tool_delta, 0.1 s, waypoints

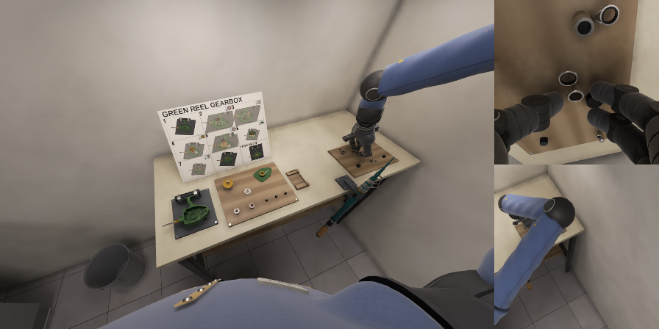R 541 556 579, 40 89 20, -13 -16 98, 25, tips 0 -25 176, 15 23 178, -15 23 178. Base. Camera 592, 0 76 65, 100 0 0

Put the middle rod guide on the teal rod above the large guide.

R500499501500500499490t500504500i500495500m500495500 B500500500
